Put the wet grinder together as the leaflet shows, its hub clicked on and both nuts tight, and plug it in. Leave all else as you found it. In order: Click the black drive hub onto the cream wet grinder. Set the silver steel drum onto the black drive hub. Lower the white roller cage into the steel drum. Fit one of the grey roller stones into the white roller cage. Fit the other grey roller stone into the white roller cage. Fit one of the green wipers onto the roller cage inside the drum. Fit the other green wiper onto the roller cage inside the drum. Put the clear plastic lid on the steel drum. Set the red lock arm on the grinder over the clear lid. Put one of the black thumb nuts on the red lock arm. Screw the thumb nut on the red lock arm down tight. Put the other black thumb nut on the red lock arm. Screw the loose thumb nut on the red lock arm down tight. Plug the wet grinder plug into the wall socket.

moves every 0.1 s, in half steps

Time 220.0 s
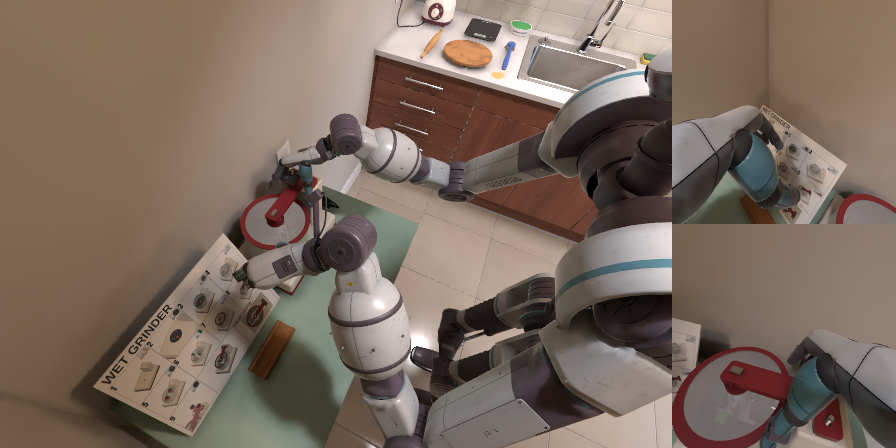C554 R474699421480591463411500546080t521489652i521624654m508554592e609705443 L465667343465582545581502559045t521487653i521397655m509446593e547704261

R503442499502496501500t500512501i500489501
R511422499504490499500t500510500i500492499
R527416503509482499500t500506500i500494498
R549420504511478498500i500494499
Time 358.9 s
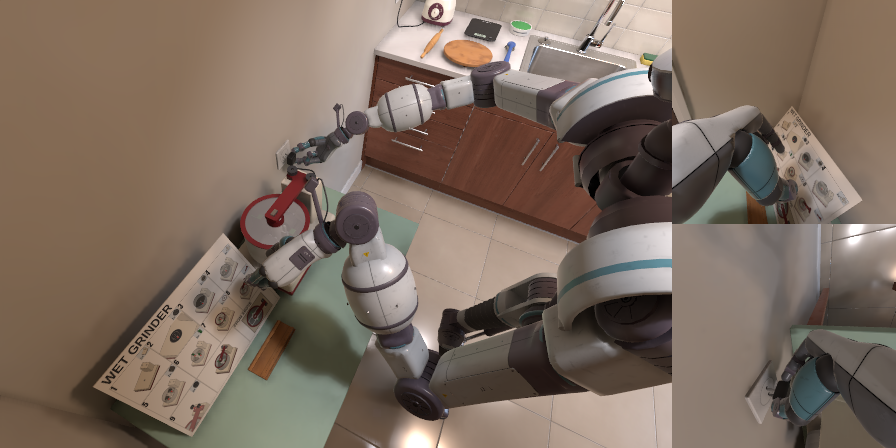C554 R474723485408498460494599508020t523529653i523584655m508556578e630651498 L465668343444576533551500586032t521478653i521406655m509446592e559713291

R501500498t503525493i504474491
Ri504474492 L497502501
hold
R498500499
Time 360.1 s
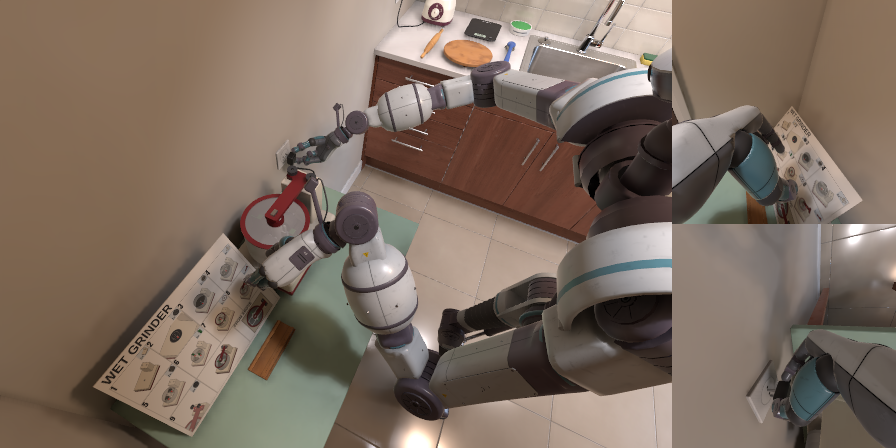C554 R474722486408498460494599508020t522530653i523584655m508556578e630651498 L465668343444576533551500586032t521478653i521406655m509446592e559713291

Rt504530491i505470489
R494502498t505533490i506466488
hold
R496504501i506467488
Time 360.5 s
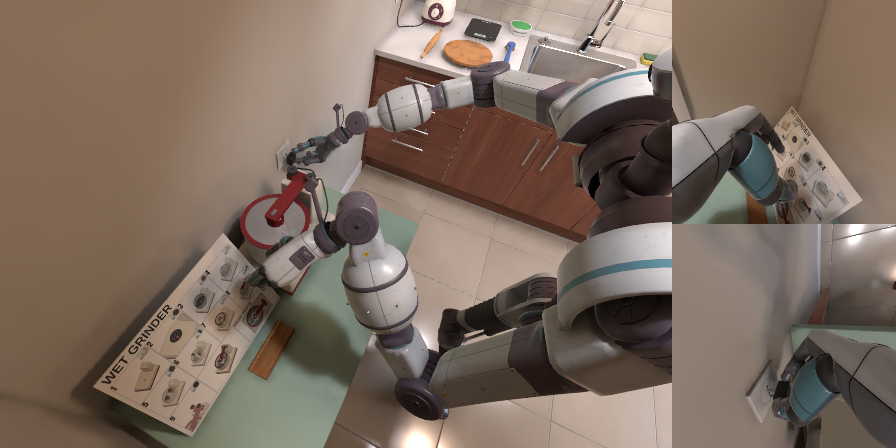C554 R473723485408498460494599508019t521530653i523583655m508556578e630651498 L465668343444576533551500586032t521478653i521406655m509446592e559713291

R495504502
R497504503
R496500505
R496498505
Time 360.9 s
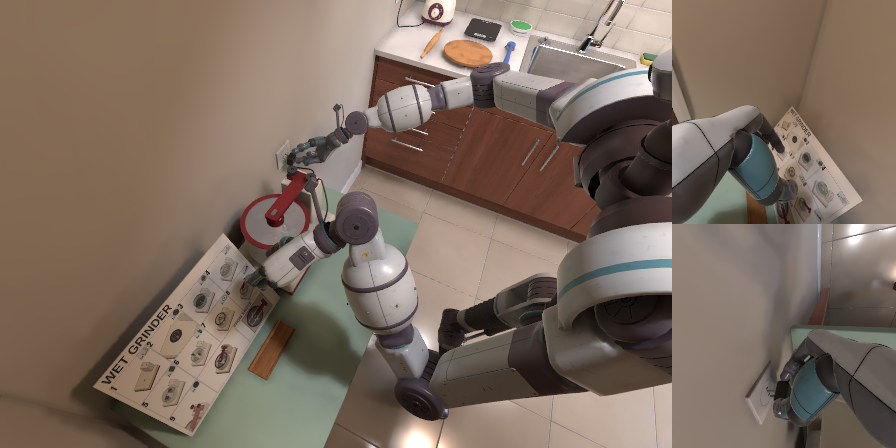C554 R473723486408497460494599508019t520530653i525583655m508556578e630651497 L465668343444576533551500586032t521478653i521406655m509446592e559713291

Rt508534489
R496498501
hold
hold
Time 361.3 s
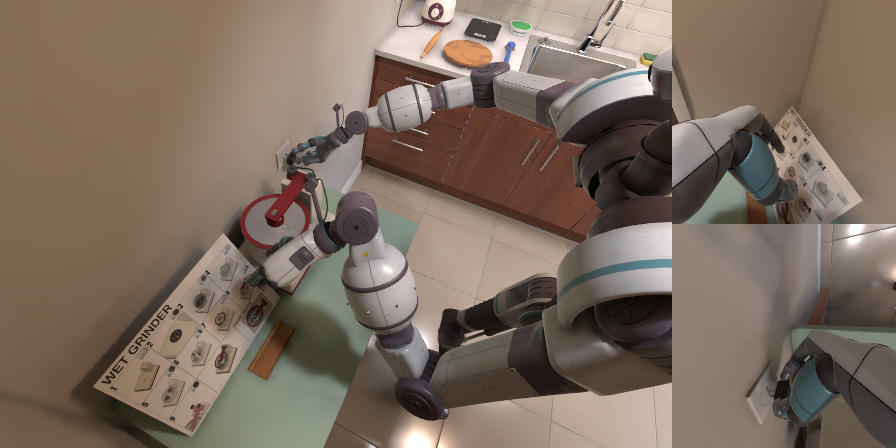C554 R473723486408498460494599508019t520530653i525583655m508556578e630651498 L465668343444576533551500586032t521478653i521406655m509446592e559713291

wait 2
R493498502t509533489
hold
R497500501
hold
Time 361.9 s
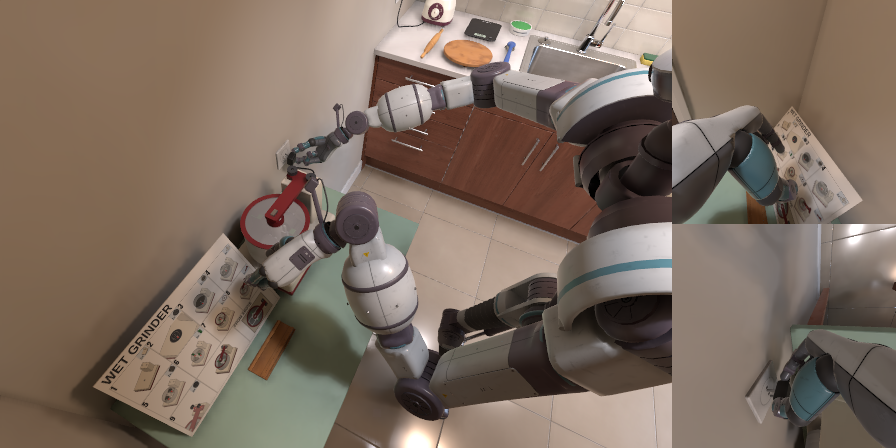C554 R474723485408498460494599508019t522530653i525583655m508556578e630651498 L465668343444576533551500586032t521478653i521406655m509446592e559713291

R496500501
R498500499
R499498502
hold
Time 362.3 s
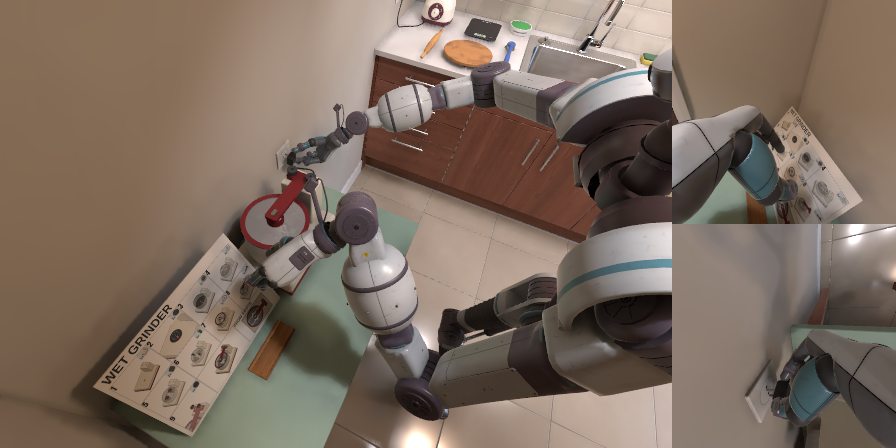C554 R474723485408497460494599508019t523530653i525583655m508556578e630651498 L465668343444576533551500586032t521478653i521406655m509446592e559713291

R501500504
R502500505
R501500504
R497500503
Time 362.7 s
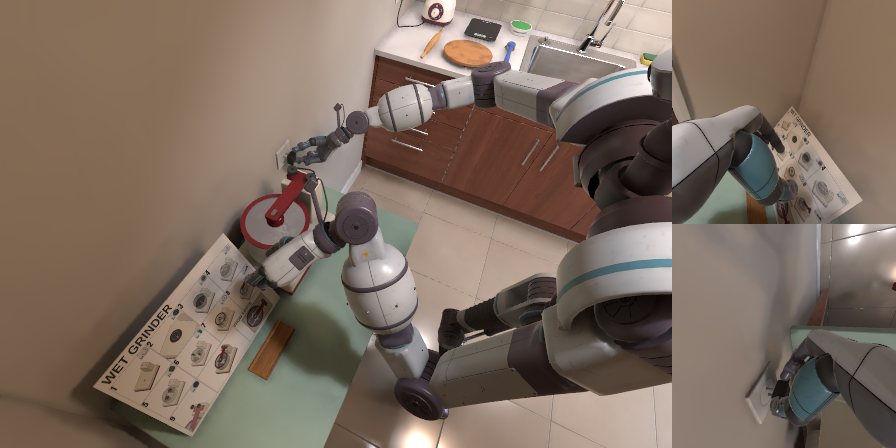C554 R474723486408498460494599508019t525530653i525583655m508556578e631651498 L465668343444576533551500586032t521478653i521406655m509446592e559713291

R495500502t504528492i502472490
Rt504526493i502473491
R497498501t504530491i504470490
R497500501t502525493i504476492m500500499
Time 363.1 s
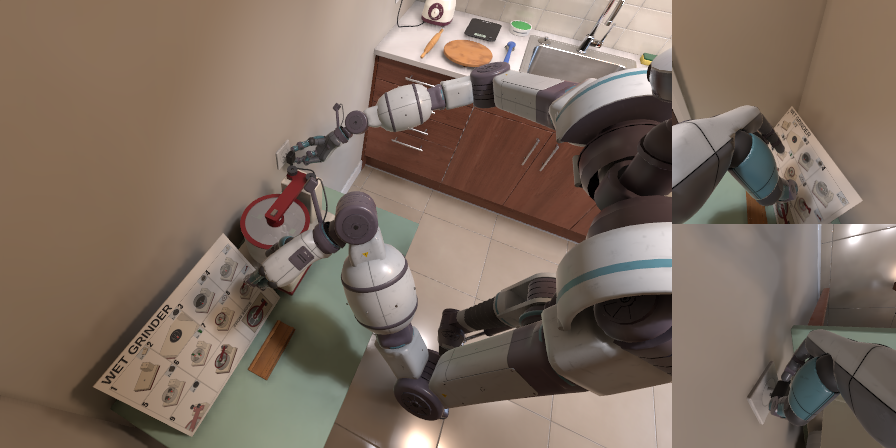C554 R473723486408498460494599508019t527530653i523583655m508556578e630651498 L465668343444576533551500586032t521478653i521406655m509446592e559713291

R497500501t500518496i502483495
R495500502t499514497i501485496
R495500502
R495500502501502498500m500500501
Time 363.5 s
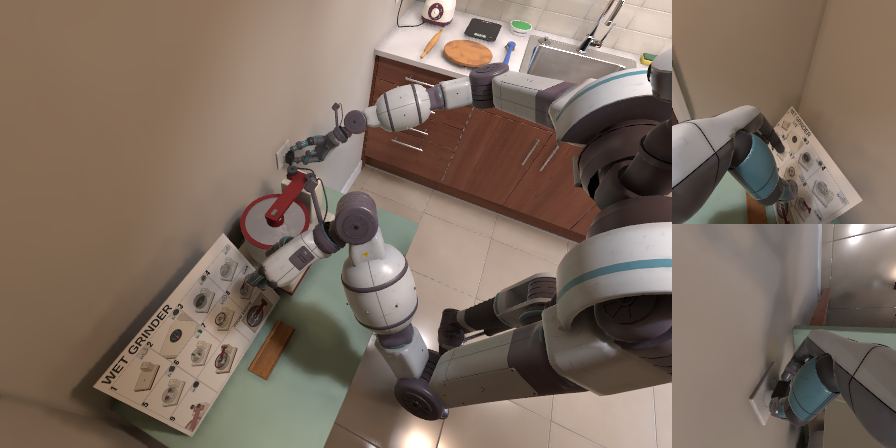C554 R472723487408498460494599508020t526529653i523584655m508556577e629651497 L465668343444576533551500586032t521478653i521406655m509446592e559713291

R493500502
R492498504
R492500504t500517496i502483496
R494500504t500515497i502485497
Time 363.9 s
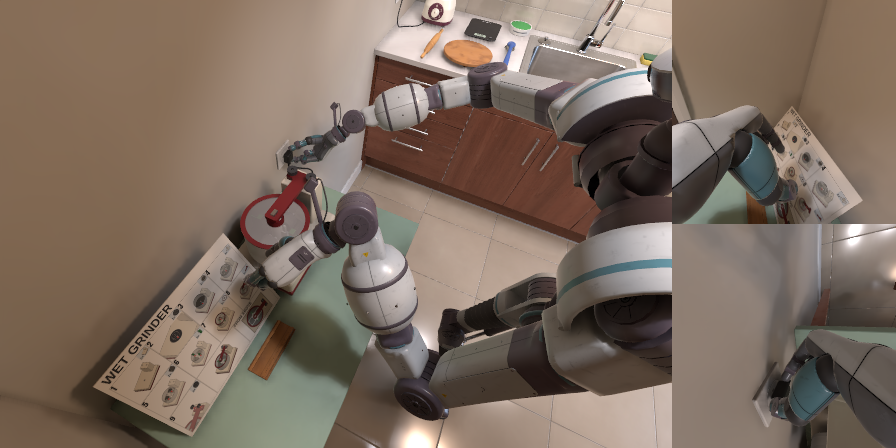C554 R471723487408498461495600508020t525529653i523584655m508556578e628651497 L465668343444576533551500586032t521478653i521406655m509446592e559713291

R494500504t499515497i502485496
R494500504500502500500
R492500504
R492498506t500520495i502482495
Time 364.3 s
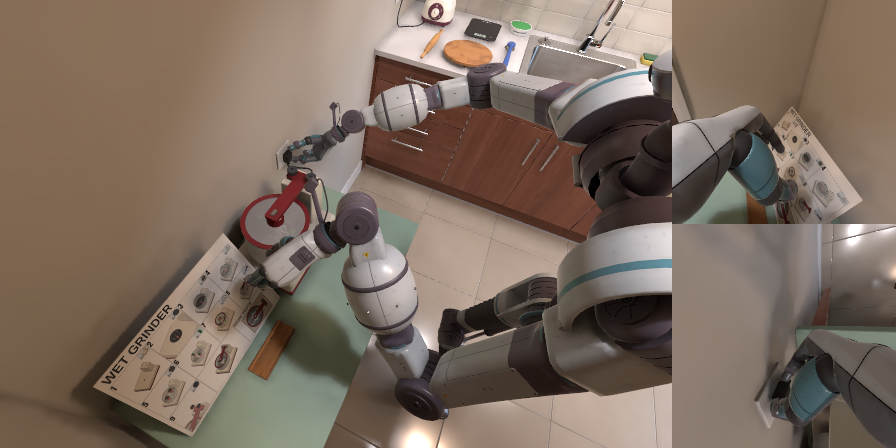C554 R470723488408498462495600508021t524529653i523583655m508556578e627651497 L466668343444576533551500586032t521478653i521406655m509446592e559713291

R492500506498502499500t500523494i503479494
R492500506t501526493i504475492
R490498505498502499500t502530492i505472491
R490498505496502499500t503533490i506469489
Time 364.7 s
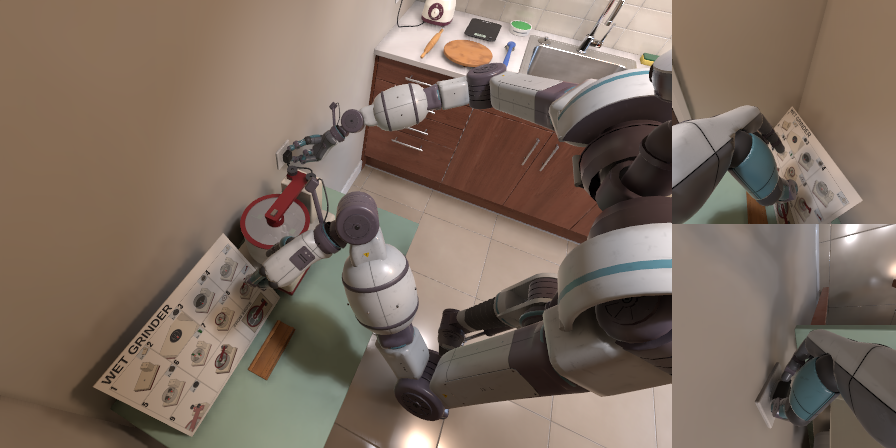C554 R470723488407499462496600507020t523529653i523583654m508556578e626651497 L466668343444576533551500586032t521478653i521406655m509446592e559713291

R492500504494502498500t503534489i506468488
R492500504494502500500i505467488
R497502501500500500500
hold
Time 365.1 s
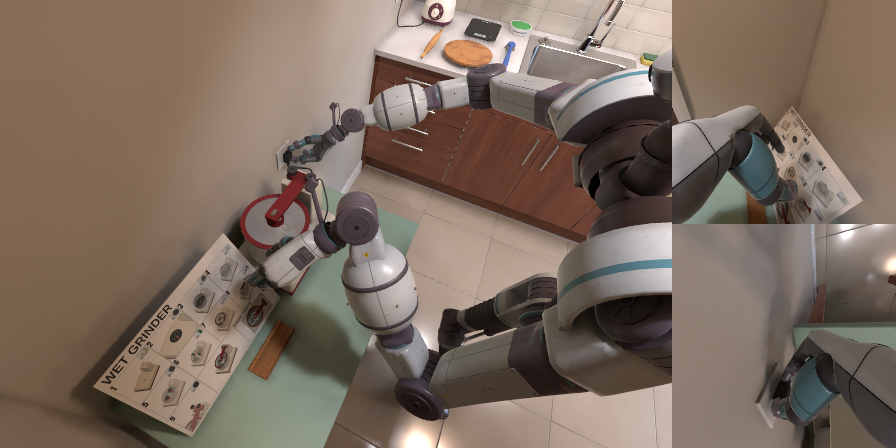C554 R470723488407499463497600504019t523530653i523583654m508556578e627652497 L465668343444576533551500586032t521478653i521406655m509446592e559713291

hold
hold
hold
hold
R493502502
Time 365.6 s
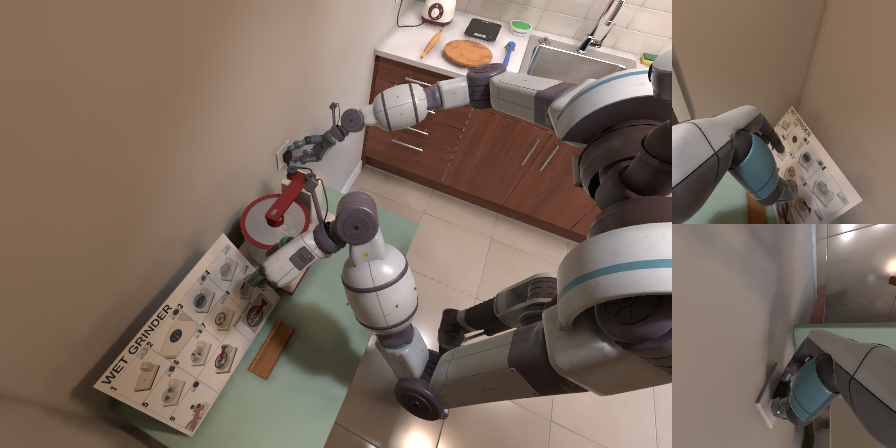C554 R470723488407498463497600504020t523529653i523583654m508556578e627652497 L465668343444576533551500586032t521478653i521406655m509446592e559713291

R490502505
R487502506
R485502507
R483502507
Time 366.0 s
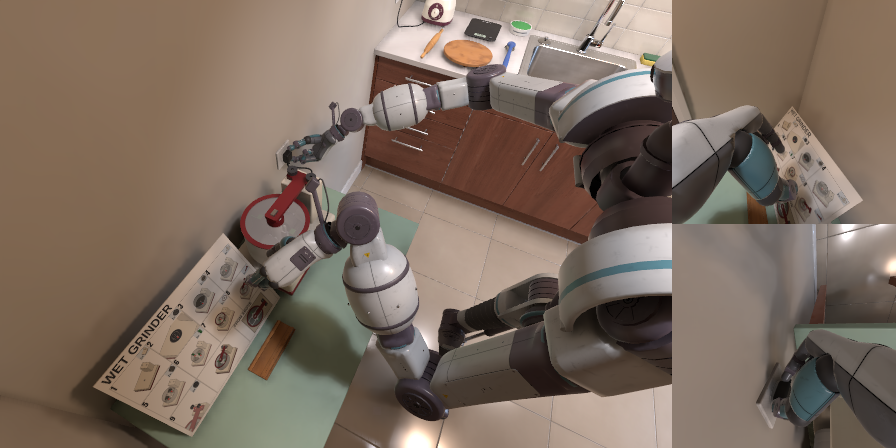C554 R470723488407498462497600504020t522529653i523583654m508556578e626652496 L466668343444576533551500586032t521478653i521406655m509446592e559713291

Rt503534490
R483502507
R480502508
hold
hold
